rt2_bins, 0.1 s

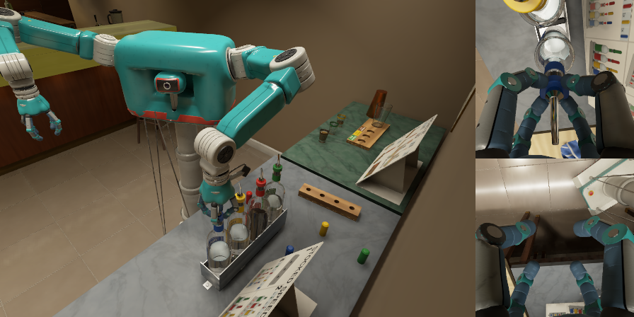R 371 -339 354, 0 1 -100, -18 98 1, 56, tips 0 -35 123, 34 0 123, 0 35 123, -35 0 123. L 534 302 287, -2 0 -100, -7 100 1, 23, tips 0 18 121, 18 0 121, 0 -19 121, -18 0 121. Base. Camera 985 440 814, -79 -16 -59, -21 98 2

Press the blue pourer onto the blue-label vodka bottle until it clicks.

0 128 128 128 128 128 128 141 128 128 128 128 128 128 128 128 128 128 128 128 128 128 128 128 128 128 239 128 128 128 128 128 128 128 128 128 128 128 128 128 128 128
